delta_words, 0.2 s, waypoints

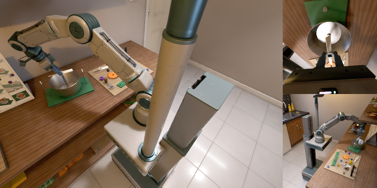R -472 506 621, 30 93 21, -57 0 82, 27. Base. Camera 678, 4 74 68, 100 -6 0

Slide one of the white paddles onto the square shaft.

R down 11 tipaway 0 close 27 B500500500
